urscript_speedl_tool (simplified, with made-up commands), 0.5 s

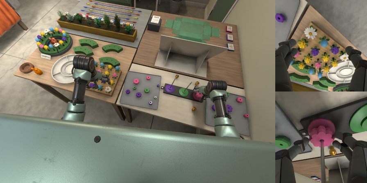R 452 761 351, 16 95 26, -85 0 52, 54, tips 0 -36 146, 12 37 147, -12 34 146. L -247 643 364, -4 99 11, -94 0 -34, 112, tips 0 65 145, 12 -64 147, -12 -64 147. Base. Camera 815, 0 90 44, 100 0 0

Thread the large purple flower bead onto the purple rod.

right: speedl(in_tool([0.026, -0.052, -0.108, -0.04, 0.00, -0.11]), a=5)
right: rq_move(99)
right: set_thumb([0.000, -0.018, 0.000])
right: set_index([0.000, 0.017, 0.000])
right: set_middle([0.000, 0.020, 0.000])
left: speedl(in_tool([0.000, 0.000, 0.000, 0.00, 0.00, 0.00]), a=5)
left: rq_move(28)
left: set_thumb([0.000, 0.000, 0.000])
left: set_index([0.000, 0.000, 0.000])
left: set_middle([0.000, 0.000, 0.000])
set_base([0.000, 0.000, 0.000])
